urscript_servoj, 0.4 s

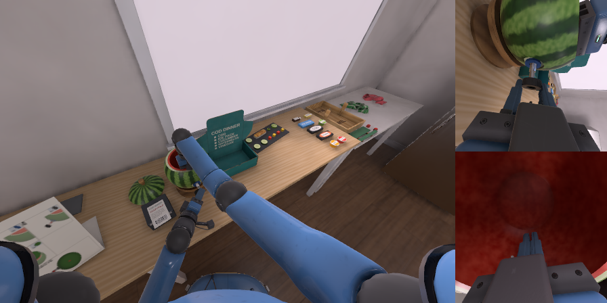R joints -39 58 43 1 -105 9, 568 182 157, -6 -3 -100, 50 -87 0, 4. L joints -18 -29 133 -15 -35 82, 454 129 147, 93 -14 -34, 25 -43 86, 35. Torso joints 715. Base. Camera 111 1 782, 70 0 -72, 0 -100 0
servoj([-0.6788, 1.0086, 0.7523, 0.0155, -1.8301, 0.1622]) # right
rq_move(243) # right
servoj([-0.3126, -0.4994, 2.3176, -0.2572, -0.6190, 1.4353]) # left
rq_move(160) # left
set_torso([0.715])
set_base([0.000, 0.000, 0.0000])

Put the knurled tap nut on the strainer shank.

servoj([-0.6790, 1.0055, 0.7549, 0.0161, -1.8323, 0.1622]) # right
rq_move(236) # right
servoj([-0.3399, -0.4693, 2.2794, -0.2998, -0.6192, 1.4807]) # left
rq_move(192) # left
set_base([0.000, 0.000, 0.0003])
